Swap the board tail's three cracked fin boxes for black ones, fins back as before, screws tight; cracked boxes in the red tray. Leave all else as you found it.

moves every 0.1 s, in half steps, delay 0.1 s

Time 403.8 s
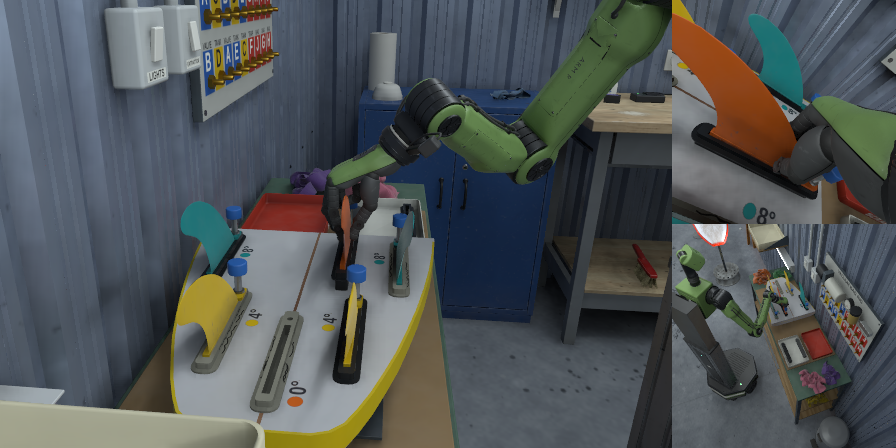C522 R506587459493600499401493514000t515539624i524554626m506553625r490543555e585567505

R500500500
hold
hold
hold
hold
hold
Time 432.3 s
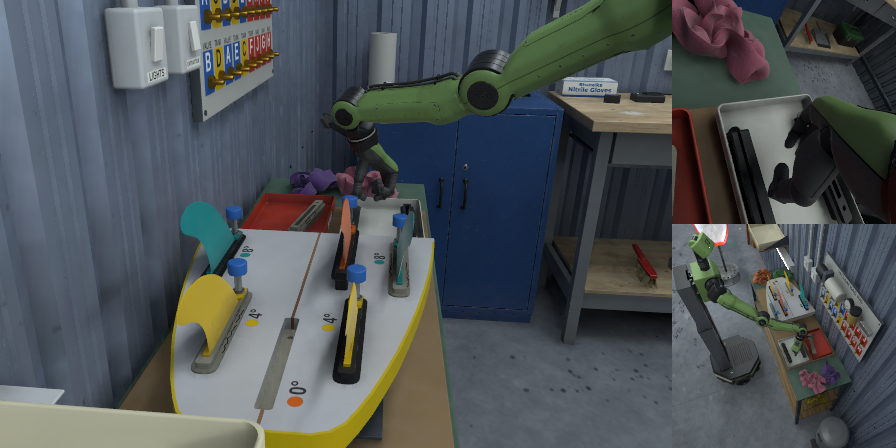C522 R522609555485598483582521552012t518527606i518566608m506544574r490540566e567537509

R555492471509558475500
R560484464508556470500
R562484459508552466500
R548498464509540472500
R528522477513522486500
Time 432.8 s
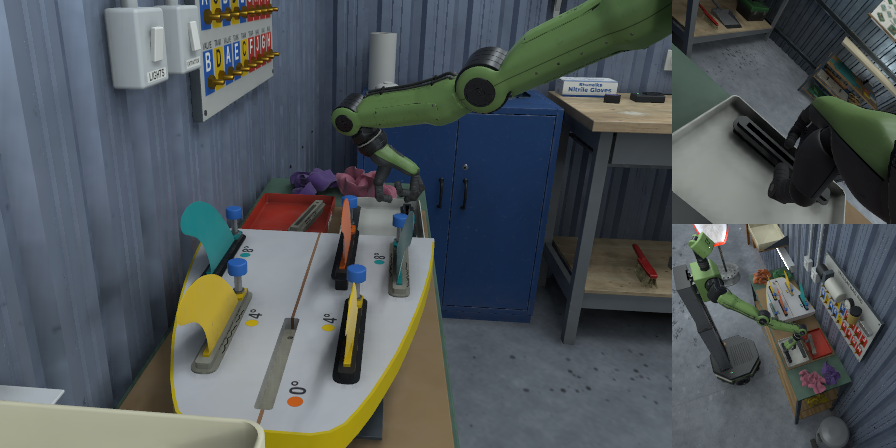C522 R537607548503600496600497503012t518527606i518566608m506544574r490540566e566536508

R515530489511510496500
hold
R500504500
hold
hold
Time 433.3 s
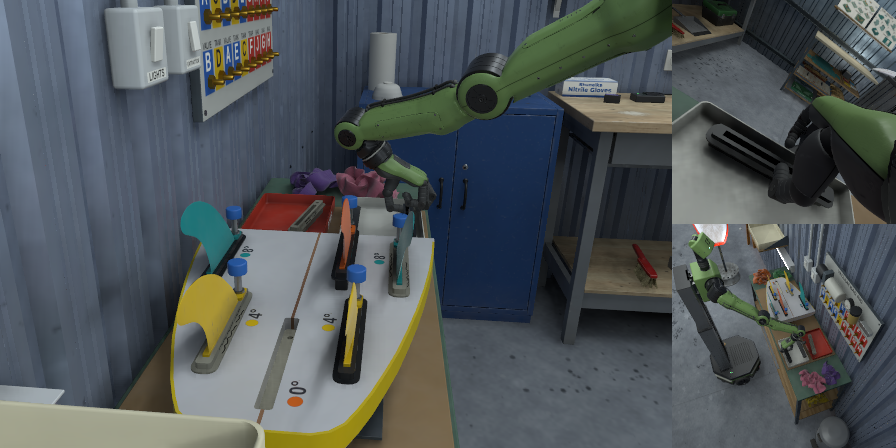C522 R541611546509600503599491491012t518527606i518566608m506544574r490540566e566539507

R497508499501498502500
R496518497505498504500
R496522497505500504500
R499518498505500504500
R498510501
hold
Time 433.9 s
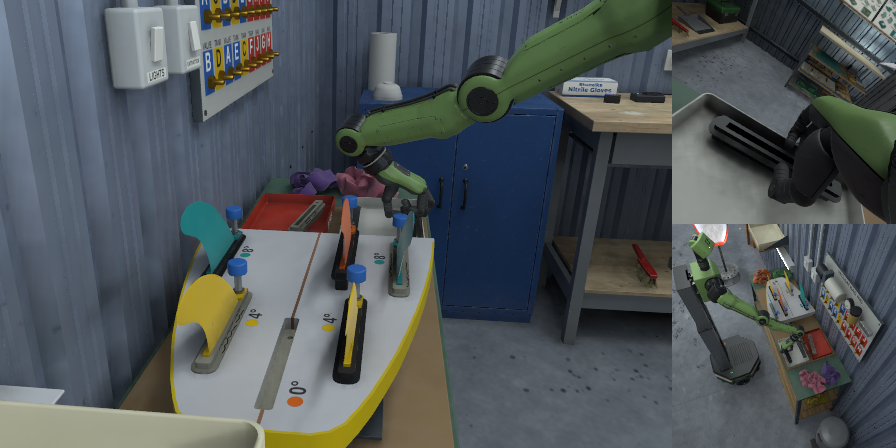C522 R541616545506600506600495492012t518527606i518566608m506544574r490540566e567540506

hold
Rt500504500i500496500
Rt500505500i500495500
Ri500495500
R500500500i501495500
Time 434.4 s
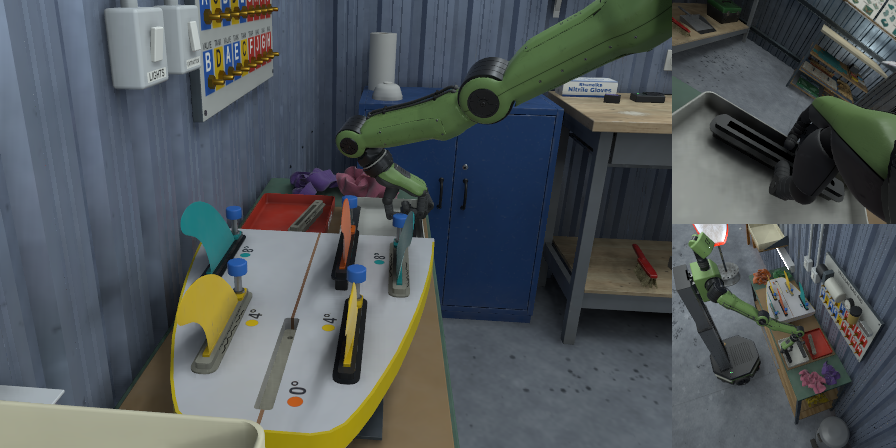C522 R541616545506600506600495492006t518531607i518562608m506544574r490540566e567540506

Rt500497500i500499500
Rt500501498i500497498m500500499r500500499
Rt501506497i501494497m500500497r500500497
Rt501508496i502492496
Rm500500497r500500497
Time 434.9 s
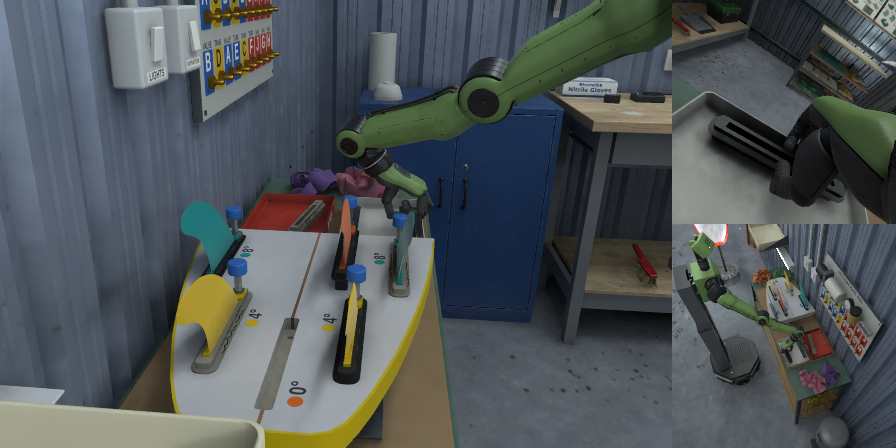C522 R541616545506600506600495492006t518531606i518560607m506544572r490540564e567540506

Rt500509496i501490495m500500497r500500497
Rm500500497r500500497
Rm500500497r500500497
hold
Ri502490495m500500497r500501497
R500492500499500498500
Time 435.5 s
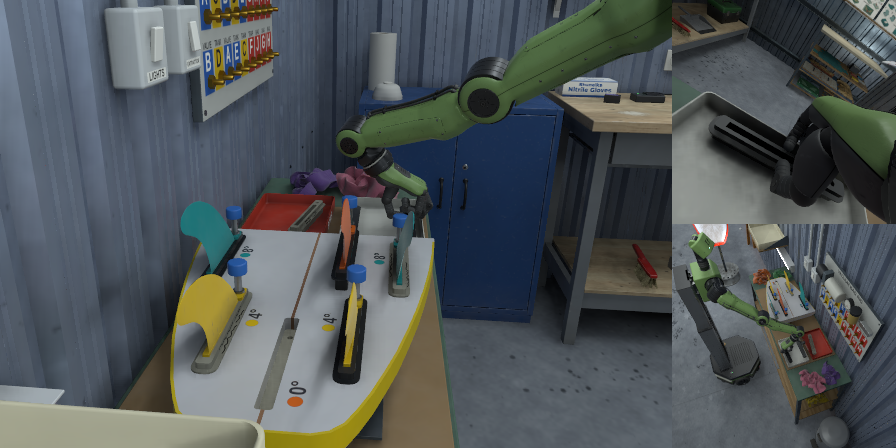C522 R541616545505600506600495492005t518532606i518561608m506544567r490540559e567540506

R498480501496500497500m500500497r500501498
R499466503493500495500
R497456504488498495500m500501498r500501499
R487454510487488501500
R479458519483476507500
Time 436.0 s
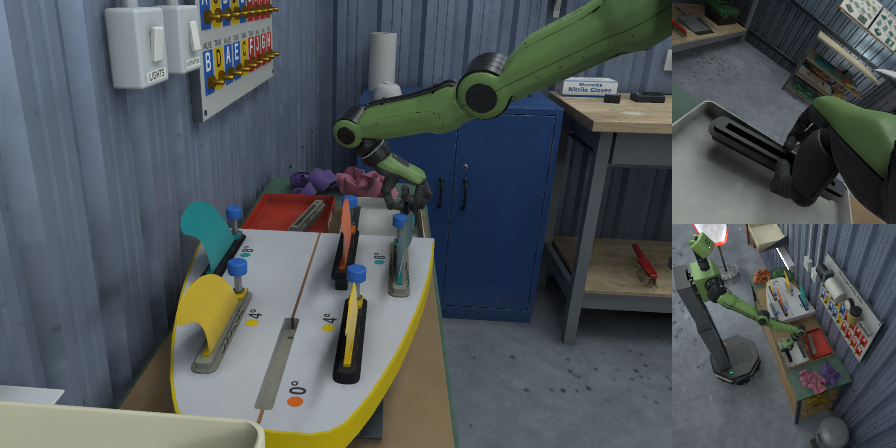C522 R540608546508600500599492494006t518532607i518561608m506544563r490542556e566537508

R466468526488462516500
R456478527492450523500
R453482519497442523500
R454478512498440522500
R457474501499440519500
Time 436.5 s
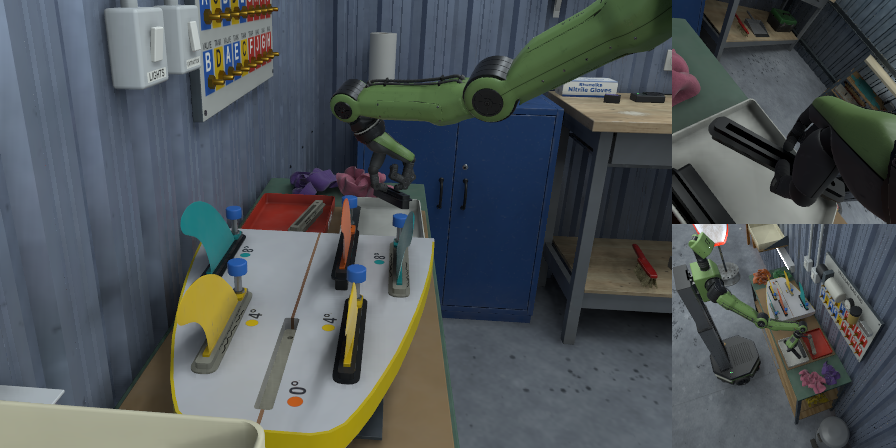C522 R530601551495600492595507531006t518532607i518560608m506545563r490542556e571541510

R459472493500440516500
R462470482503440514500
R465466474502438512500
R467462466503438510500
R469460458504438507500
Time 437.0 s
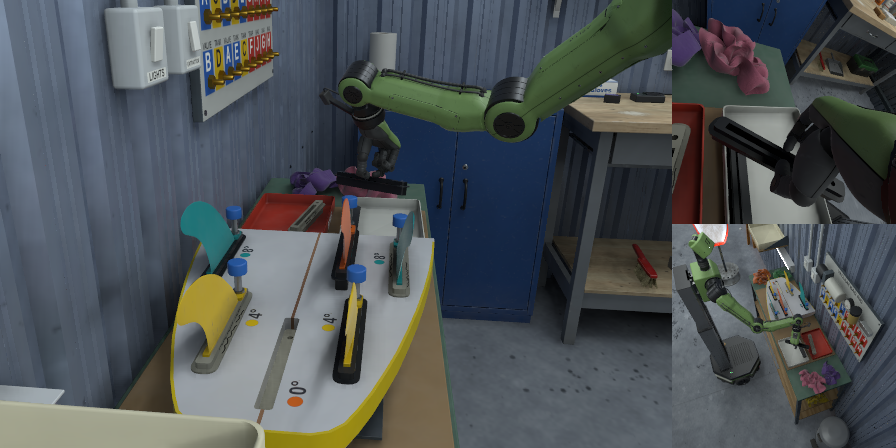C522 R520593548487598487561518577006t518532607i518560608m506545563r490542556e580550510

R473460448506438506500
R478458444505438504500
R481456437506438503500
R482456432506438503500
R486456425508438502500
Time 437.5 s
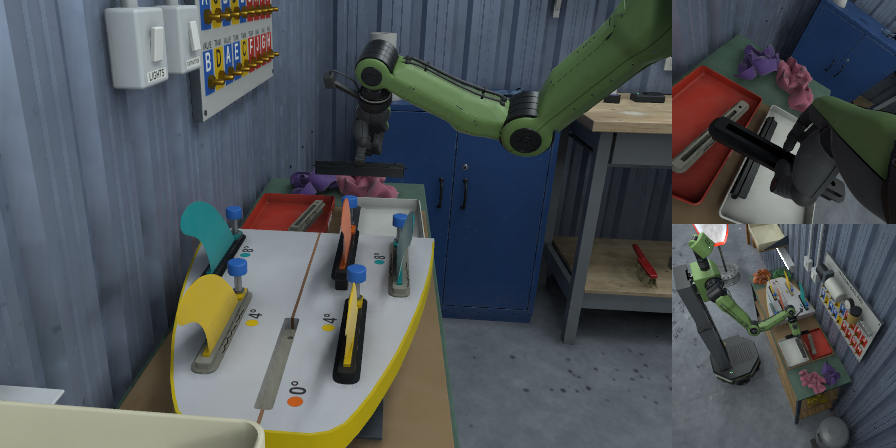C522 R513581533491599486502515599006t518532607i518560608m506545563r490542556e587556507

R488454422508438502500
R491454418511440503500
R493454414512440505500
R495454413513440507500
R497452412514442508500
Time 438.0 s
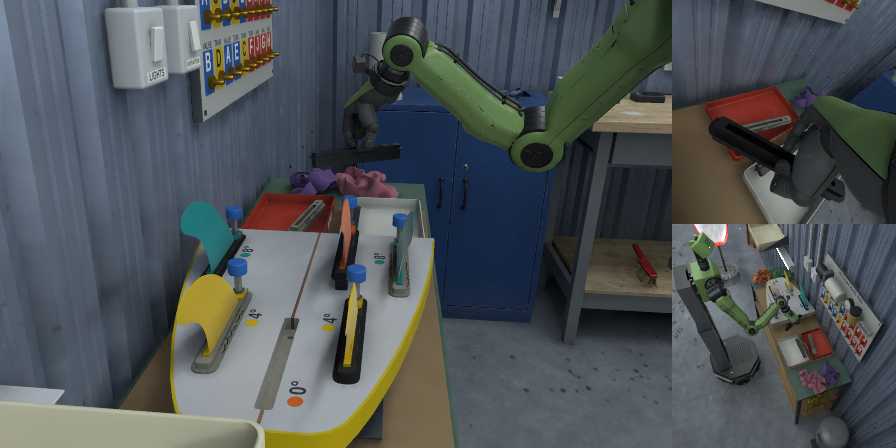C522 R511570514494599491452505588006t518532607i518560608m506545563r490542556e589561501

R498458423512450509500
R498468439509462509500
R498482464505480504500
R499494487501494502500
hold
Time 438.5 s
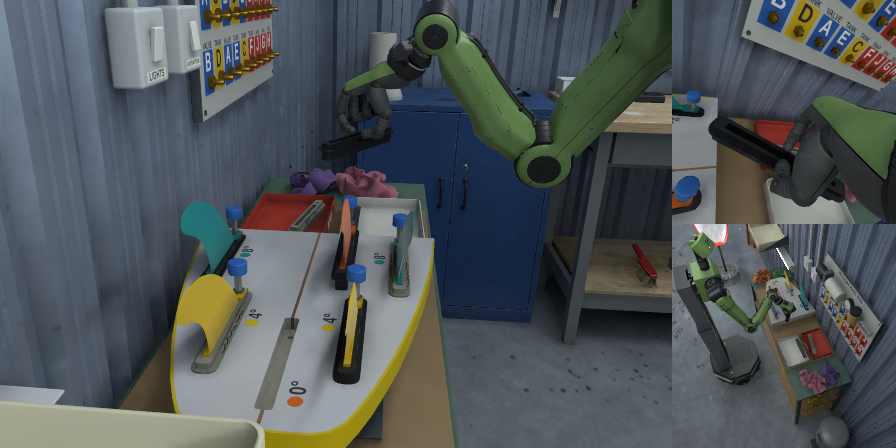C522 R511560497489599498422493562006t518532607i518560608m506545563r490542556e588565493

hold
R500500500500500500500
hold
B500500505
B500500513
B500500523
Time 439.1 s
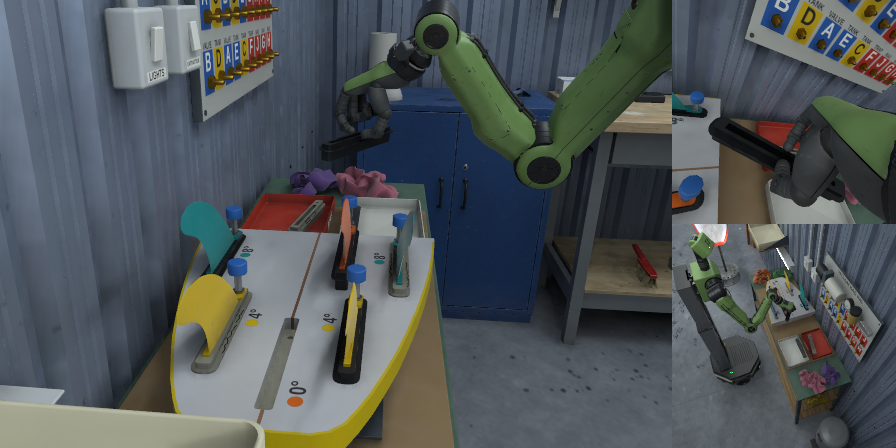C522 R510560496489599498421492561006t518532607i518560608m506545563r490542556e588565493

R498500496 B500500532
B500500541
B500500549
B500500556
B500500563
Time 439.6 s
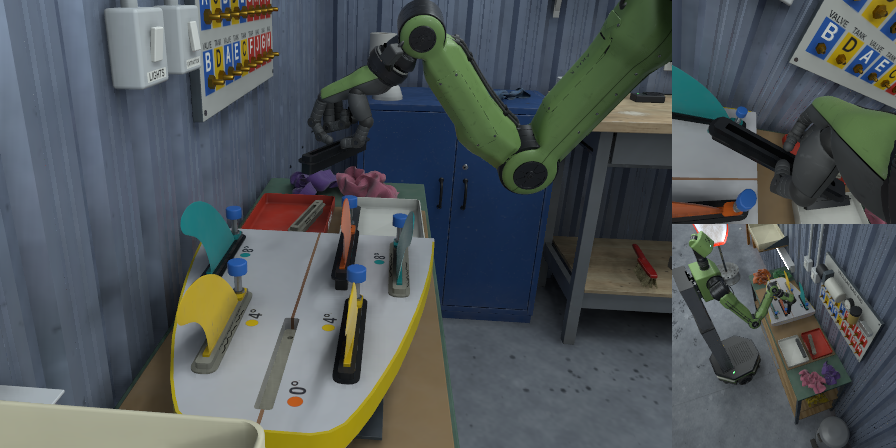C522 R500560477489599496413493549006t518532607i518560608m506545563r490542556e579565486

R499498498 B500500569
B500500573
R500500498 B500500577
B500500580
B500500582
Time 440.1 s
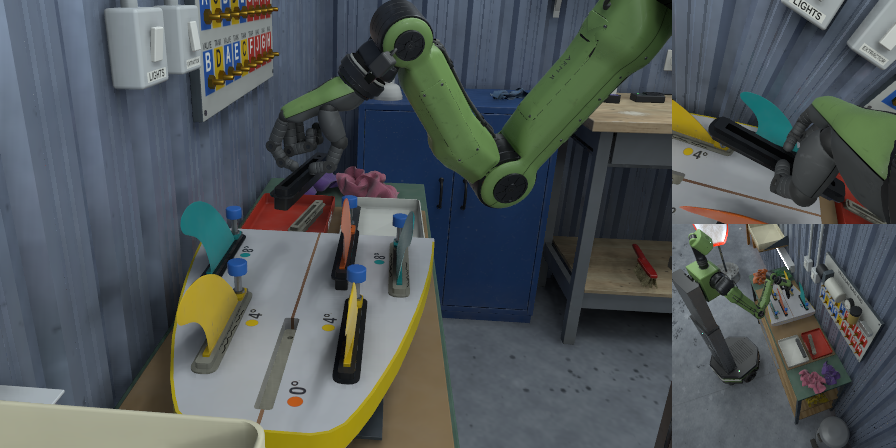C522 R490560438491599493403493524006t518532607i518560608m506545563r490542556e564565468

B500500583
B500500582
B500500580
B500500578
B500500574
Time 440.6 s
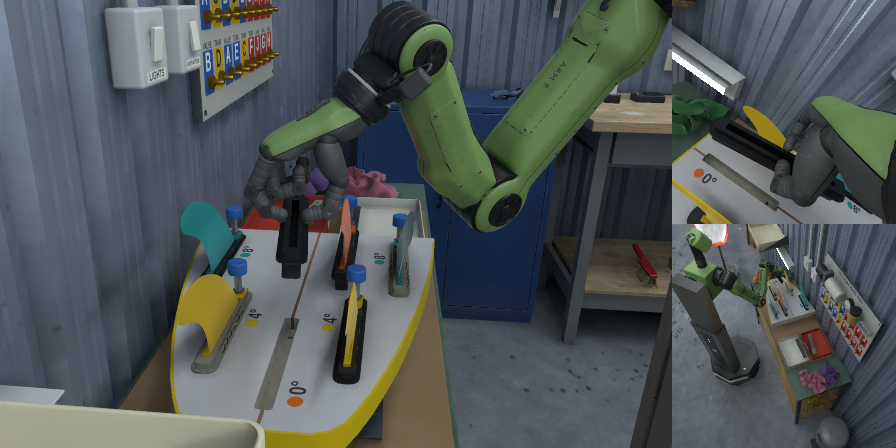C522 R492560388494599491401493491006t518532607i518560608m506545563r490542556e551565438

B500500570
B500500564
B500500557
B500500549
B500500542
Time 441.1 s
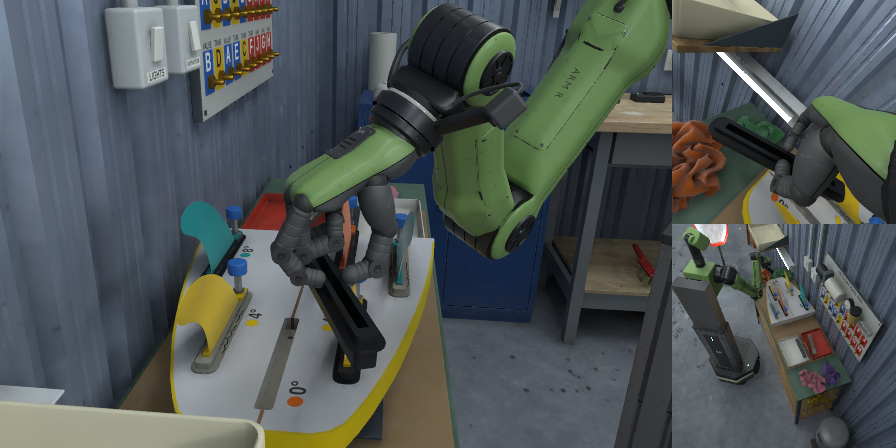C522 R502560358496599489405493470006t518532607i518560608m506545563r490542556e549565421

B500500534
B500500525
R501500503 B500500515
B499500506
B492500505
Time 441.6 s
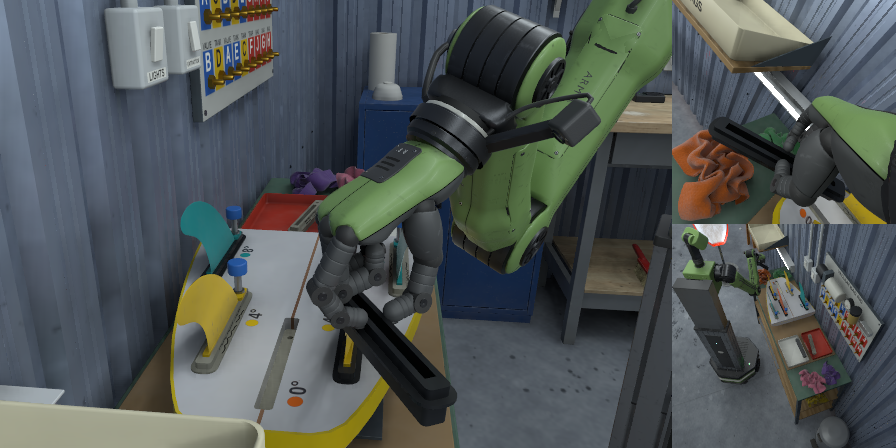C522 R508560345497599489408493461006t518532607i518560608m506545563r490542556e549565411

B479500511
B463499520
B451499527
B444499530
B442498531
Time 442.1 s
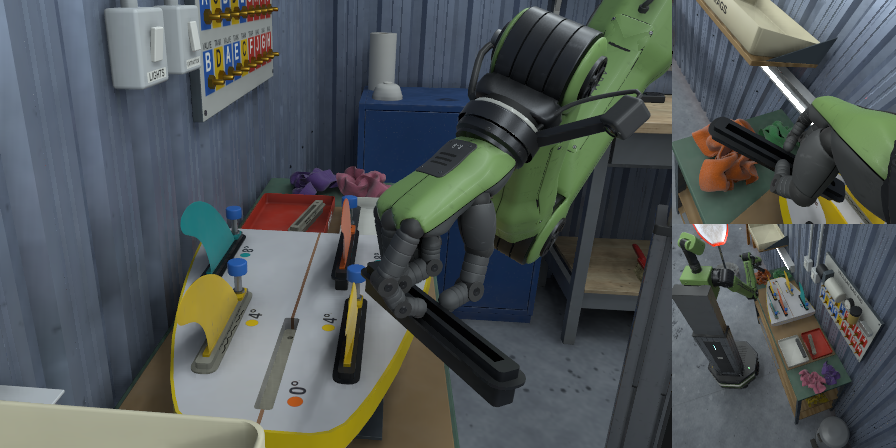C522 R522560352497599489411493455006t518532607i518560608m506545563r490542556e557565418

B443498532
R498500496 B450499527
R500500497 B462499519
B476500513
R497504495 B491500505
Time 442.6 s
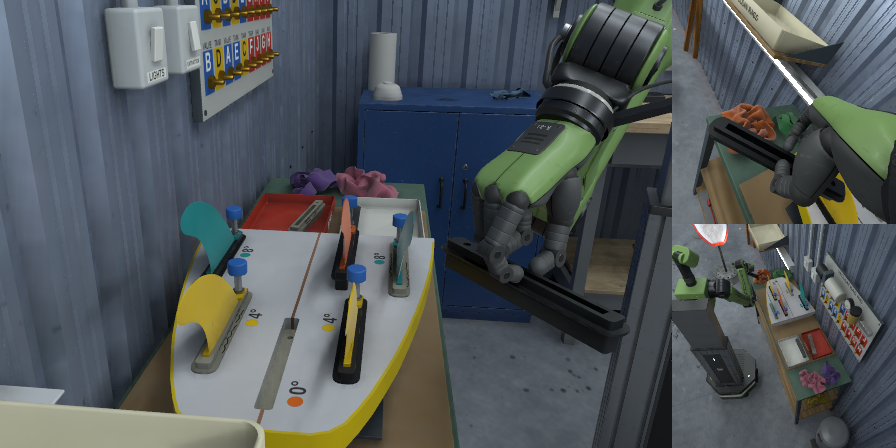C522 R543559364498599488416492446006t518532607i518560608m506545563r490542556e571565434

hold
hold
hold
hold
hold
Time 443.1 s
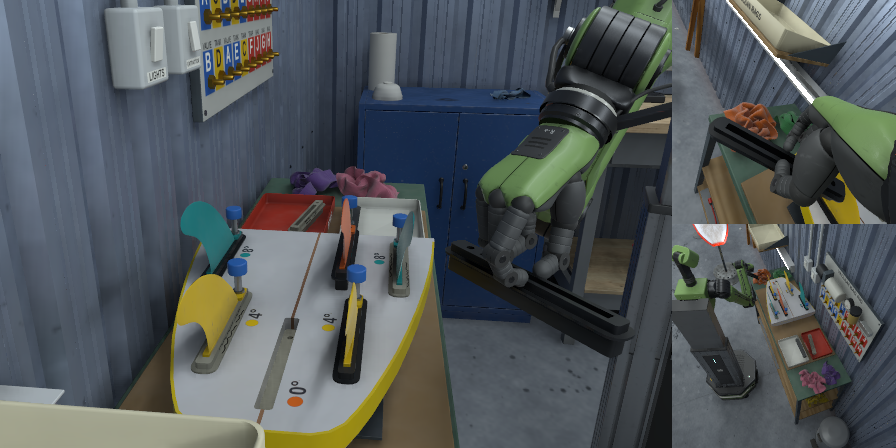C522 R543560363498599489416493446006t518532607i518560608m506545563r490542556e572565435

hold
hold
hold
hold
R473500506501514496500
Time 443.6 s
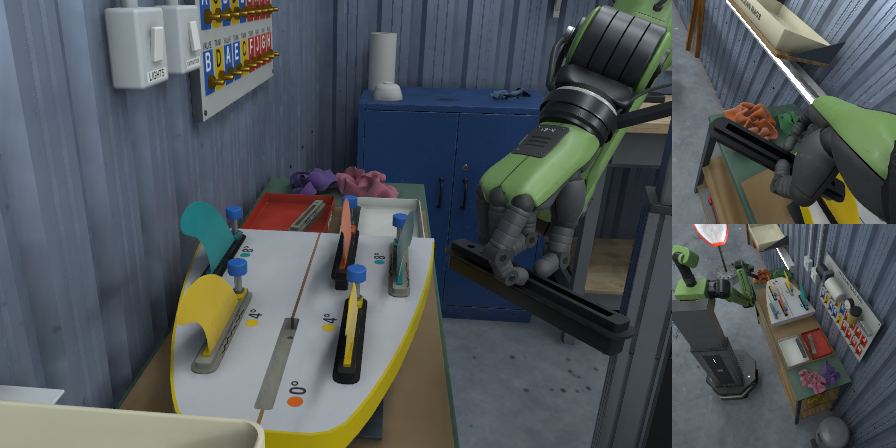C522 R543560364498599489416493446006t518532607i518560608m506545563r490542556e572565435

R445502510502530494500
R419502516502540494500
R405500523501546496500
R398498530500546497500
R400500534500542500500
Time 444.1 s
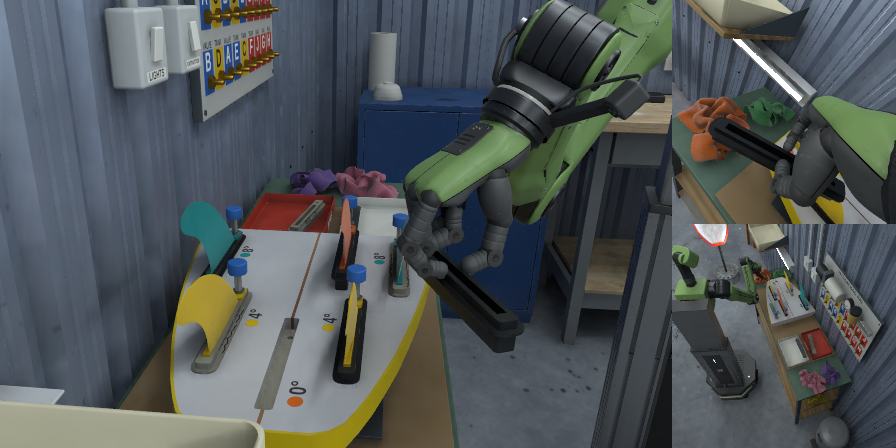C522 R522560368500600490402498479006t518532607i518560608m506545563r490542556e560557436

R402506538500540503500
R405514541500536503500
R412528545503532503500
R419540549504526504500
R432552555511516502500
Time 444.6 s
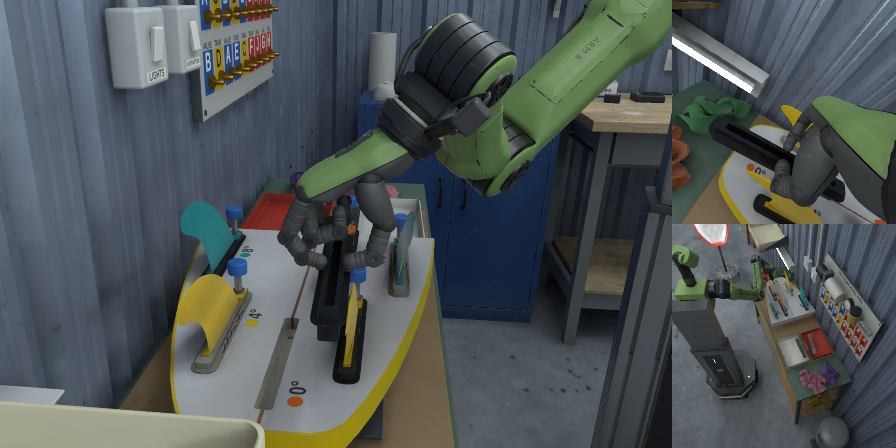C522 R497566379496600493401497511006t518532607i518560608m506545563r490542556e551550442

R443560559518506500500
R457568558523498499500
R469570550521494497500
R485562529511494497500
R495546512
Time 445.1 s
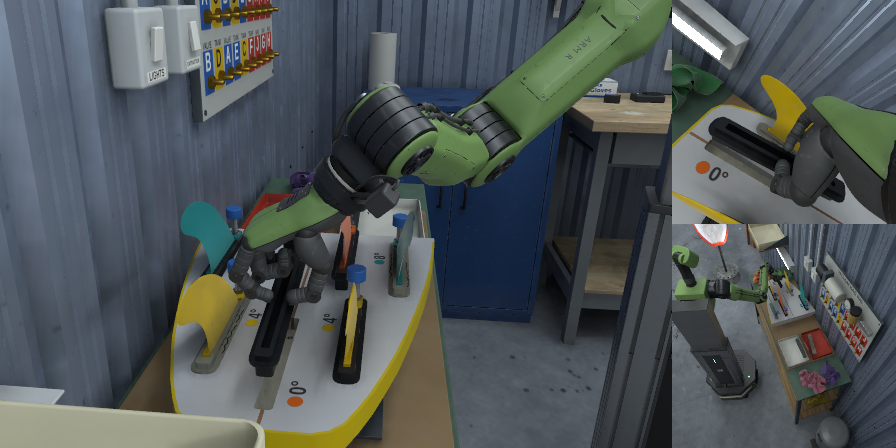C522 R486583392498600509401497510006t518532607i518560608m506545563r490542556e550550448

R501526501
R501508499499500501500
hold
hold
hold
R501502499
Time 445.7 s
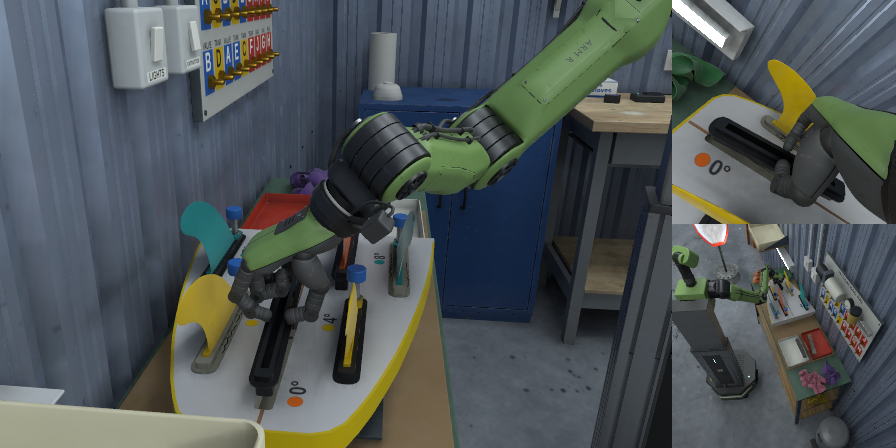C522 R486587393498600508401497510006t518532607i518560608m506545563r490542556e551552449

R503508500499500501500
R503512500
R501510499497500500500
R501510499
R501510499
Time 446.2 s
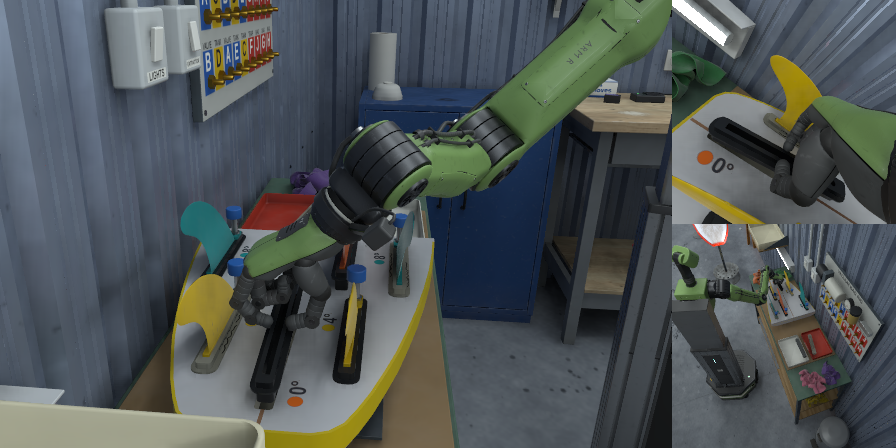C522 R486590392497600507401497510006t518532607i518560608m506545563r490542556e551552450

R499508499
R496508499
R497508500499500501500
R501508501
R503508500499500501500
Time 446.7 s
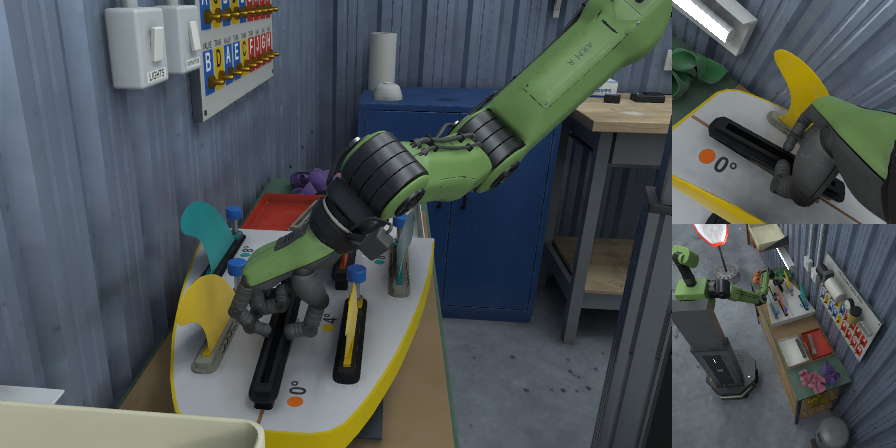C522 R486592392497600506401497509006t518532607i518560608m506545563r490542556e552553450

R501510499497500500500
R501512499
R500512500
R500510500
R501508499497500500500
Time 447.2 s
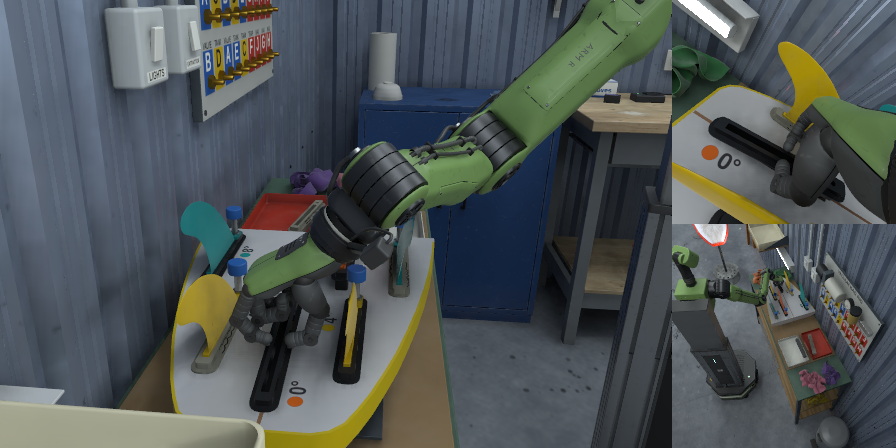C522 R486595392497600504401497510006t518532607i518560608m506545563r490542556e553554451

R503506500
R501508501
R500508503
R501510501
R501512501
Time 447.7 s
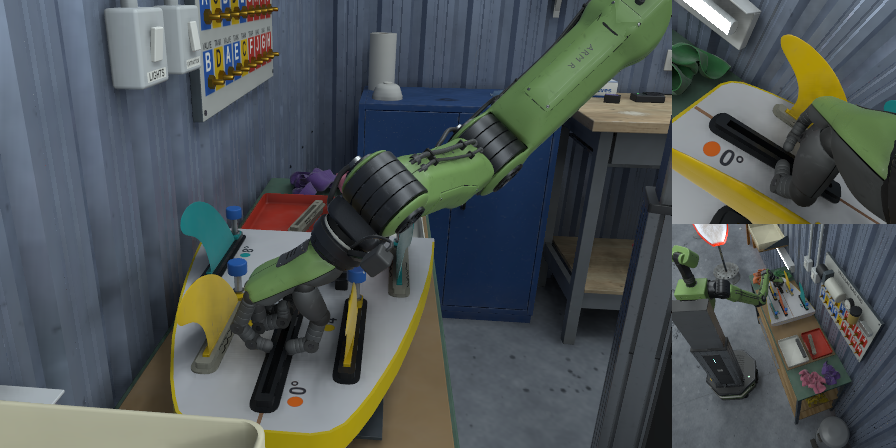C522 R486598392497600503401497510006t518532607i518561608m506545563r490542556e553554451

hold
R500500500i502491496r500501499
hold
R500500500
hold
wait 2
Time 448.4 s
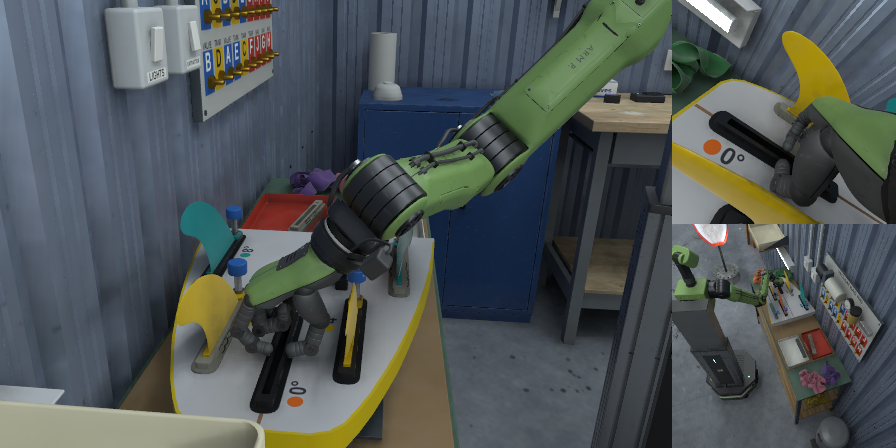C522 R486598392497600503401497510006t518532606i519561608m506545563r490543555e554554451

hold
Rt500504498i500496498
Rt500499500i500501500
Rt500498500i500502500
Rt500496501i500503500
Rt500496501i500504500
Rt500498500m500499503r500499503
Ri499502500m500499507r500497506
Rm500498507r500498507
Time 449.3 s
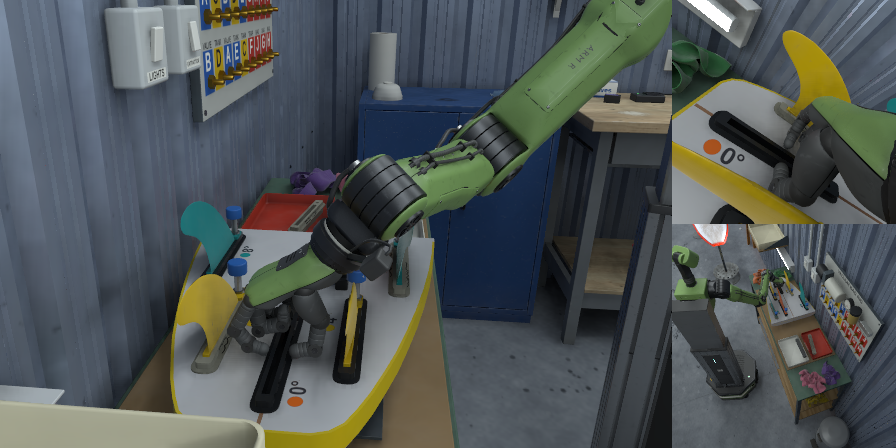C522 R486599392497600503400497510012t518528607i519565608m506544564r490542557e554554451

Rt499500500m500500506r500499506
Rm500500505r500500504
Rr500500503
hold
hold
R500486500500502500500
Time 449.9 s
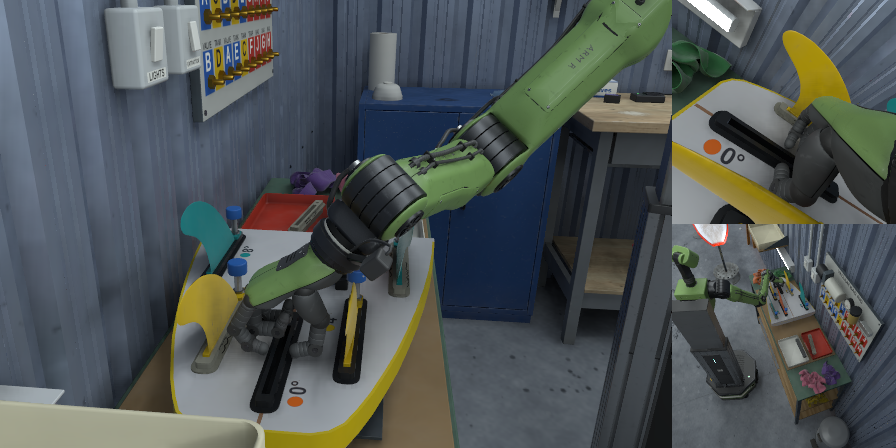C522 R486598392497600503400497510012t517528607i518566608m506543574r490541565e554554451

R500470500501504501500
R500454500501506501500
R500448500501508501500
R500448500501508501500
R500454500503506500500
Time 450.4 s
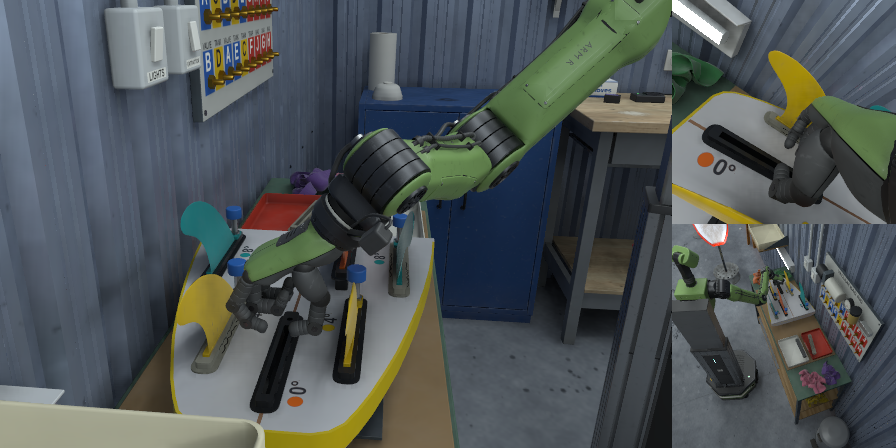C522 R486590393497600504401496514012t517528607i518566608m506543574r490541566e552552450

R500470500
R500488500
hold
hold
hold
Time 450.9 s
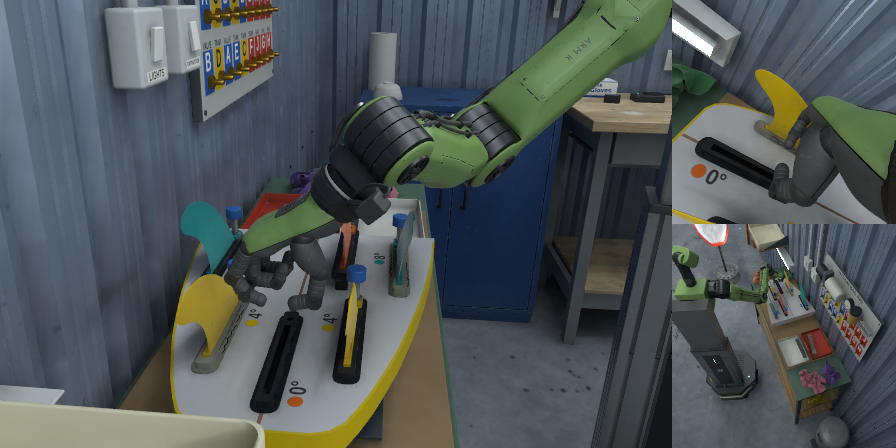C522 R486583393497600505401496516012t517528607i518566608m506543574r490541566e550550449

Rt500499501i499502503m500500502
Rt501491510i499512512m499502516
Rt502476517i501527517m498520539
Rt500468514i505533511m499544546
Rt499472505i505524502m501554530
Rt497485500i505511499m502540510
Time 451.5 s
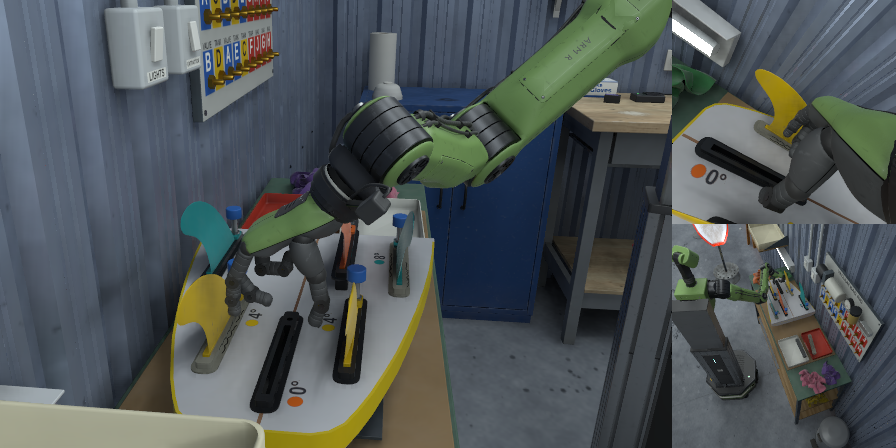C522 R486583393497600505401496516073t518499625i520599625m504574621r490541566e550550449

Rt497493499m501523501
hold
Rt499502501i501496501m500498500
R500480500500496503500t500511501i500488501m500489500
R500454503505492507500t500512501i500487501m500488500
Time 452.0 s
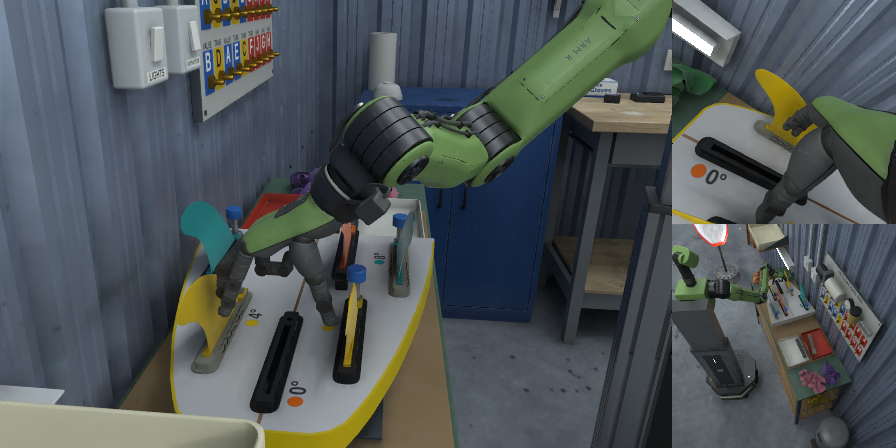C522 R486582392496600505401495515093t515491624i524599626m506600625r490541566e550550449

R510428504508484509500t500512501i500489500m500488500
R524412500512476511500t500507500i500489500m500488500
R548420492513470509500i500490500m500488500
R568438483510468506500t500502498i500490500m500488500
R587462478509466502500t500509500i500489500m500488500
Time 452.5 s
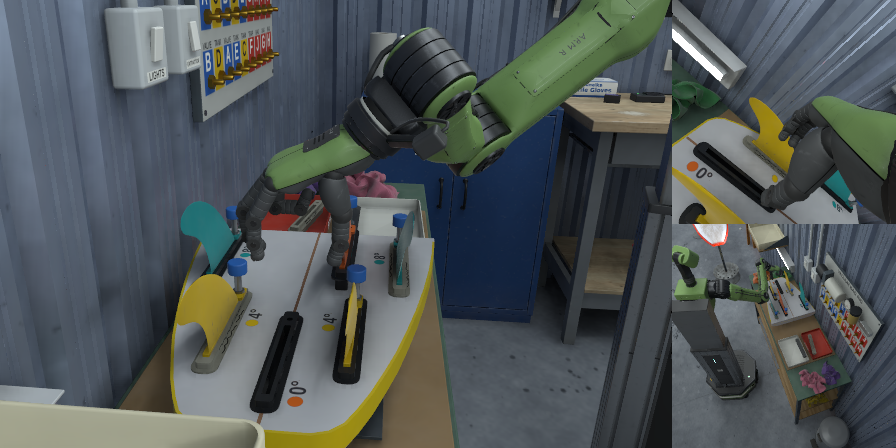C522 R495562392485598512401486492061t515504624i524581626m506580626r490541566e548548453

R596480476507466498500t500512500i500495500m500495500
R591490476504472496500t500511500i500494500m500495500
R577496480502478494500t500510500
R549500487501486496500t500502499i500495499m500496499
Rt500500499i500499500m500499500
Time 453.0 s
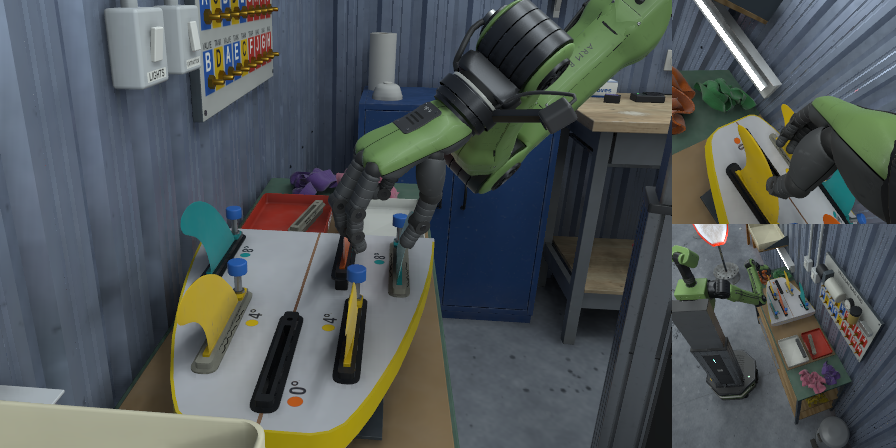C522 R515559387484598512406489469038t515519625i524572626m506572625r490541566e553554451

R503502497t500501500i500499500
Rt500509499i500497499m500497499r500500499
Rt500500501i500501500m500501500r500499500
Rt500501500i500502500m500501500
Rr500500501 B500500498
Rt500501500 B500500491
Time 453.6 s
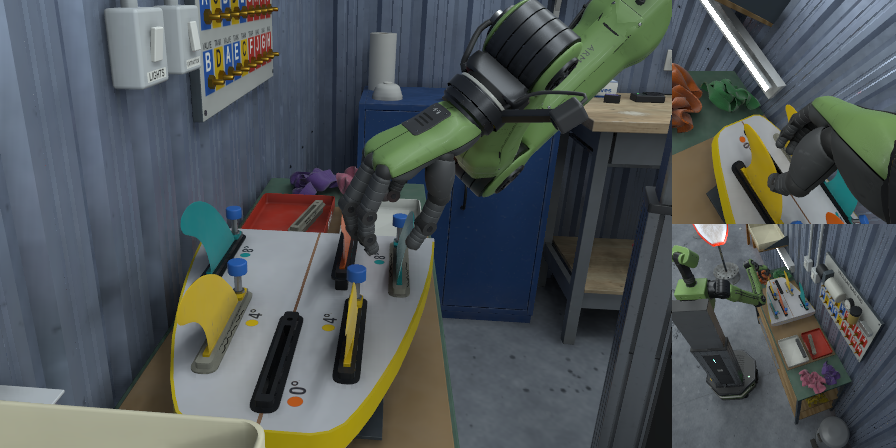C522 R516559387485598512406489468035t515521624i524571625m506571625r490540566e554555451

B500500477
B500500462
R500500503 B500500450
R499500504500502500500 B500500440
B500500432
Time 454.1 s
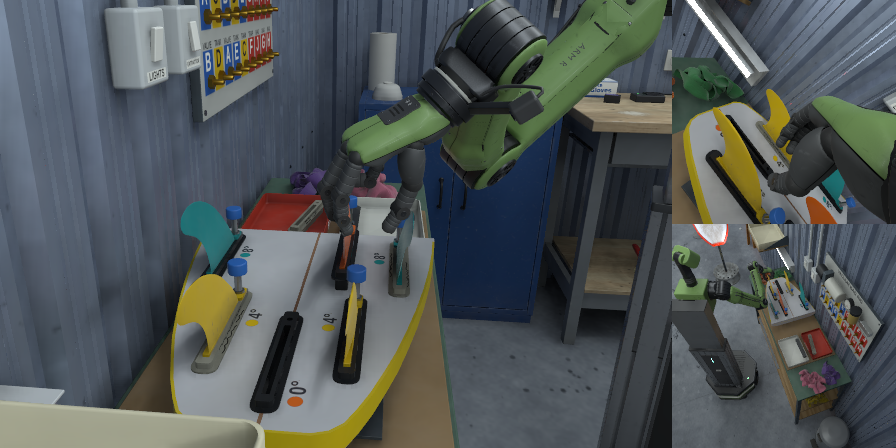C522 R509559402486598513403489478034t515522624i524572625m506571625r490540566e553555461

B500500427
B500500426
B500500427
B500500431
B500500437
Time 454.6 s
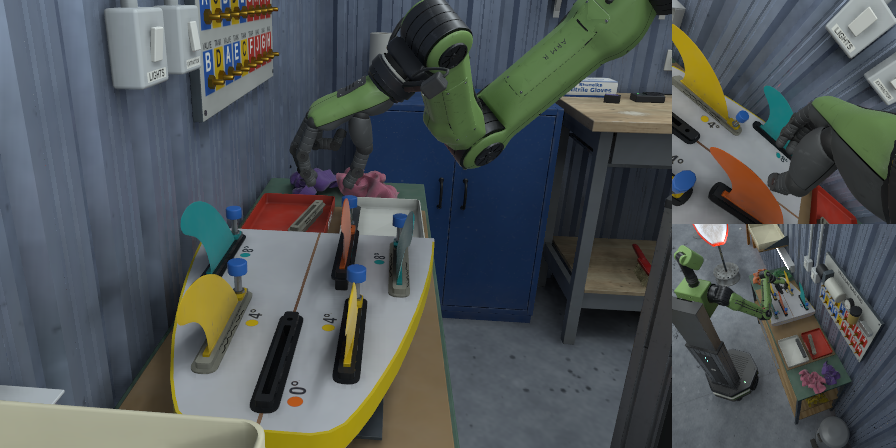C522 R499559443490598516401489505034t515522624i524572625m506571625r490540566e558554489

B500500447
B500500459
B500500472
R501500496 B500500486
R501500496500498500500
